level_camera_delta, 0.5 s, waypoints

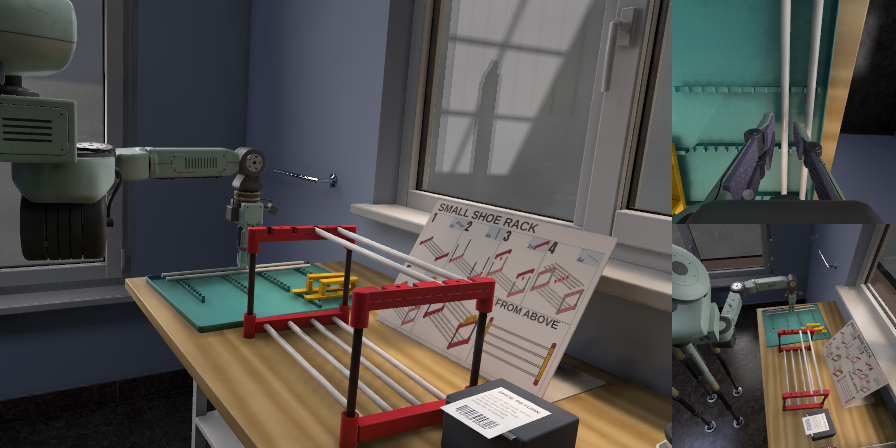R -207 346 1355, 0 100 0, -56 0 83, 24. Base. Camera 1200, 1 18 98, 100 -7 0

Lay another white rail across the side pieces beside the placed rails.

R500525500 B500500500
